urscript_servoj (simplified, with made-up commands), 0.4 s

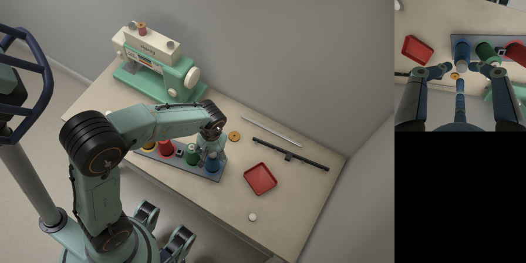R joints 18 -2 122 5 44 -94, 350 -110 162, 7 -2 -100, 29 96 0, 36, tips 0 -26 146, 22 14 146, -22 13 146. Torso joints 143. Base. Camera -53 -358 1230, 36 28 -89, 56 -83 -3
servoj([0.3075, -0.0312, 2.1308, 0.0876, 0.7741, -1.6399])
rq_move(191)
set_thumb([0.000, -0.026, 0.146])
set_index([0.022, 0.014, 0.146])
set_middle([-0.022, 0.013, 0.146])
set_torso([0.143])
set_base([0.000, 0.000, 0.0000])

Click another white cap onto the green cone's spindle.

servoj([0.5146, 0.0004, 2.1014, 0.1523, 0.8203, -1.8845])
rq_move(190)
set_index([0.023, 0.014, 0.146])
set_base([0.000, 0.000, 0.0001])
